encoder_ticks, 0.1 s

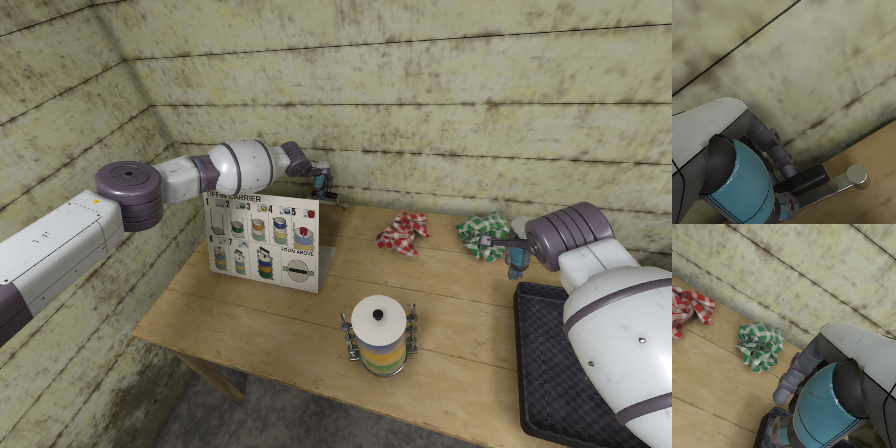R joints 76 61 -66 97 59 -60 33, 768 -361 256, 0 0 -100, 99 10 0, 16, tips 22 40 153, 30 76 155, 6 76 154. L joints 95 23 -113 42 76 -38 46, 995 278 117, 0 1 -100, -98 -18 0, 14, tips 20 -40 153, 33 -72 154, 5 -75 155. Torso joints 542. Base. Camera 255 -301 858, 57 43 -70, 47 -87 -15
2916,2737,1300,3156,2716,1366,2420,16,22,40,153,30,76,155,6,76,154,3131,2310,768,2527,2917,1619,2572,14,20,-40,153,33,-72,154,5,-75,155,542,0,0,2048

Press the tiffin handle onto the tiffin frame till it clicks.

2916,2737,1300,3156,2716,1366,2420,16,22,40,153,30,76,155,6,76,154,3184,2339,771,2589,2919,1574,2579,0,27,-78,136,29,-50,144,6,-60,148,541,0,0,2048
